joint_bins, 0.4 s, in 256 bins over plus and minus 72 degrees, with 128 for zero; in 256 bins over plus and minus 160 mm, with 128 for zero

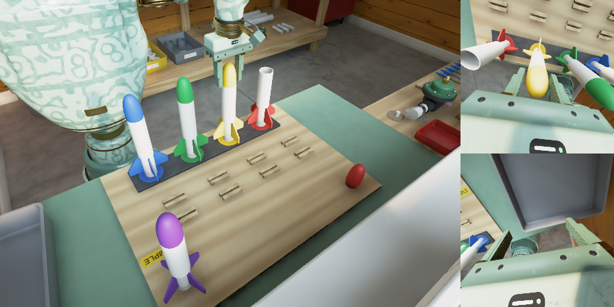R joints 114 51 -101 106 -114 107 -161, 477 -254 249, 0 0 -100, 0 -100 0, 110. L joints 111 87 -95 138 136 -117 99, 318 346 235, -1 0 -100, 15 -99 0, 49. Torso joints 308. Base. Camera 910 68 620, -63 30 -71, 43 90 1

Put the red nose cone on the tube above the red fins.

128 128 128 128 128 128 128 255 129 128 129 128 131 126 130 133 128 128 128 128
